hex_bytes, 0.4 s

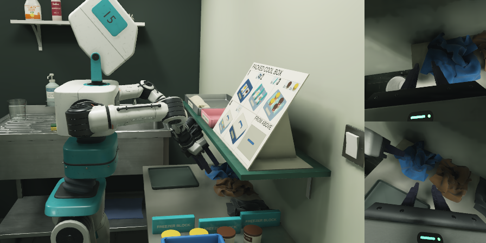R 119 604 1529, 50 82 29, 50 0 -87, 43. L 187 644 1736, 57 82 8, 14 0 -99, 41. Base. Camera 673, 0 24 97, 100 -1 0

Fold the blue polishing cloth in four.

800800800800800800A937D6801878800800800AD0800800800
